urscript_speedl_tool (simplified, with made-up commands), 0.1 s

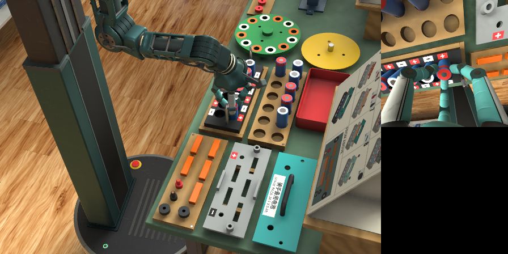R 39 1038 1022, 1 100 0, -88 1 -47, 26, tips 0 -22 152, 18 10 152, -18 10 152. Base. Camera 1114, -6 74 67, 100 8 0

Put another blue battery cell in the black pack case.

speedl(in_tool([0.000, 0.000, 0.000, 0.00, 0.00, 0.00]), a=5)
rq_move(236)
set_thumb([0.000, -0.059, 0.028])
set_index([0.060, 0.050, 0.040])
set_middle([-0.065, 0.045, 0.045])
set_base([0.000, 0.000, 0.00])
